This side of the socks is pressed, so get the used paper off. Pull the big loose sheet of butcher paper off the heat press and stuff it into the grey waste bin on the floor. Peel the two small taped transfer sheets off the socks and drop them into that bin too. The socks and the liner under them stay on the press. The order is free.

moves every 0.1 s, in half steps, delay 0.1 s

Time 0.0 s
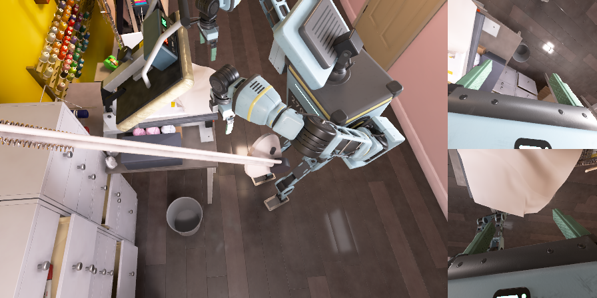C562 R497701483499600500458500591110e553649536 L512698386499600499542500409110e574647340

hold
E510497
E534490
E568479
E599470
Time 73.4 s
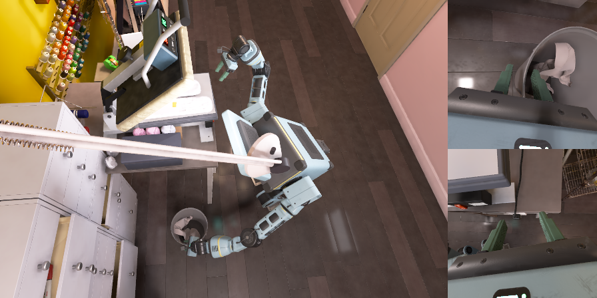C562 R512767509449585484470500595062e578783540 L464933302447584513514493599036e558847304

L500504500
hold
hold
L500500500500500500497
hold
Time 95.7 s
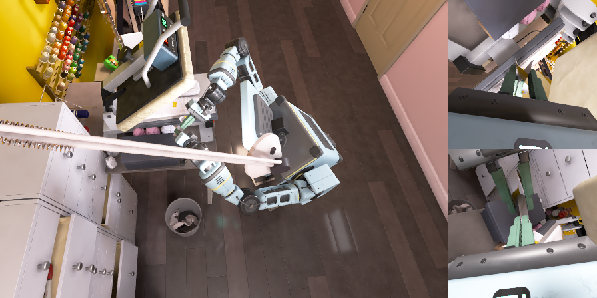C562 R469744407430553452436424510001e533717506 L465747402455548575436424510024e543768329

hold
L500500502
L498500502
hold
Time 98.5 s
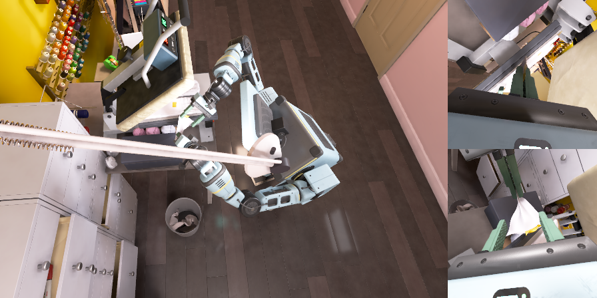C562 R475738413429554454434427518061e537718511 L467746394454548575437423510002e545769323

R466496536478534478500 L510540400472510512500
R464498536476536478500 L508560394462512516500
R462500538476536476500 L506572388456514518500
R462500538476536476500 L504580392454516518500
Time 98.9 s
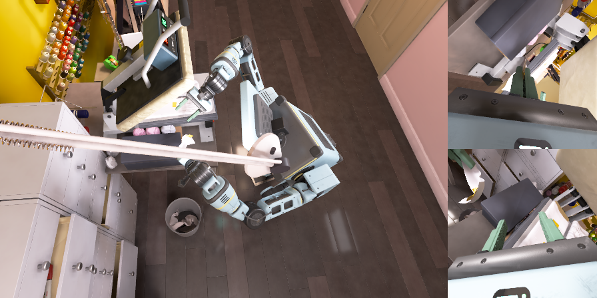C562 R468737421428558463431445547061e537718511 L469755372454559566446422532002e550772310

R462500536476534478500 L504588400454516518500
R462504534478534478500 L502600420456514518500
R462508534478534478500 L498614444460514518500
R462514532478534478500 L496624460462514516500
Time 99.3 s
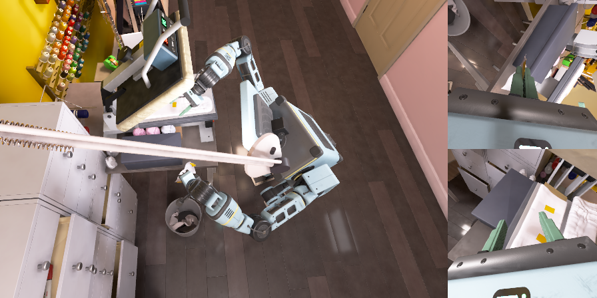C562 R459738429430565470439467572061e536719510 L470776352452572550462432562002e557781300

R462516532478532480500 L496628468462512516500
R462516530478530480500 L498630472462512516500
R464516528480530480500 L498632472464512516500
R470512524484526484500 L496630476464512516500
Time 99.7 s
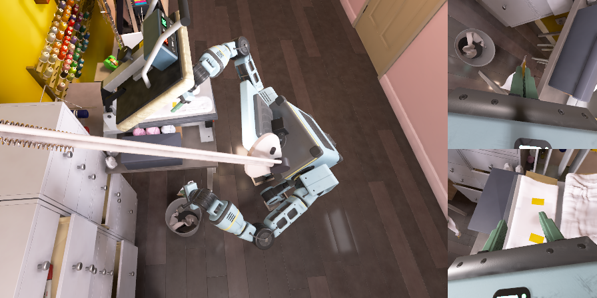C562 R451741436435571475455490588061e533719509 L469804345447578533476449583002e563793294

R480508516488518490500 L494628480466512516500
R490504510492510494500 L492626492470510514500
R496502504 L492628504472508512500
L492628514476508512500
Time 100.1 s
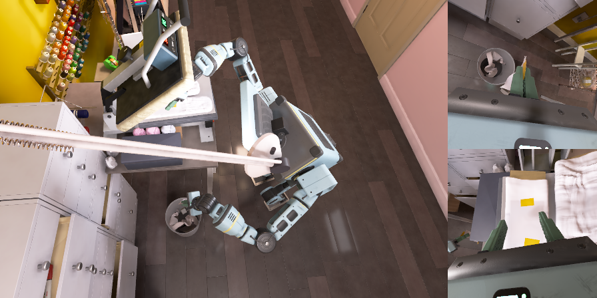C562 R447743439437574476465500594061e531720508 L468832342441578519488469594002e567806295

L490628516478508512500
L490628518478508510500
L490628522478506510500e498552540
L490626520478506510500e498550544
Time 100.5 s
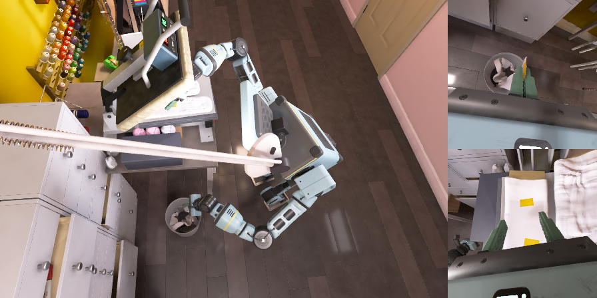C562 R447743439437574476465500594061e531720508 L466861345435576509497485599002e568818302

L492622518480506508500e498550550
L494616518484504506500e500548554
L494606516490502506500e500542554
L496596512
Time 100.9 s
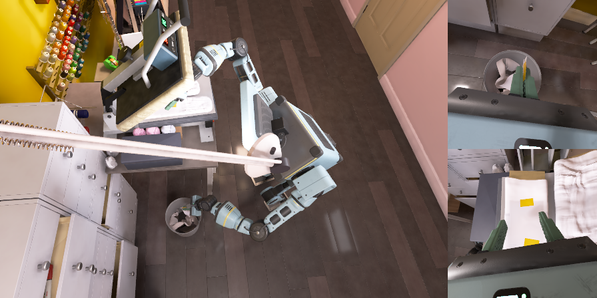C562 R447743439437574476465500594061e531720508 L464887350431573502502499600002e567828313

L498592510
L498586510500500500500
L498580510
L500568508
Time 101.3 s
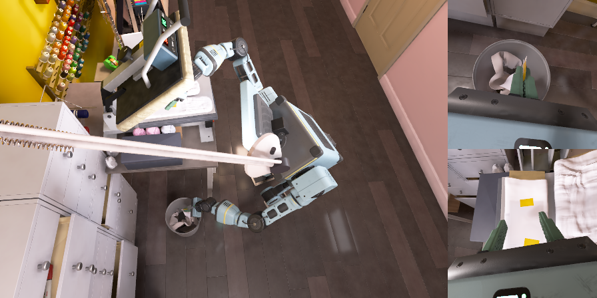C562 R447743439437574477465500594061e531720508 L464906352431572502502500600002e566835326

L500548506
L500526502
L500510500
hold
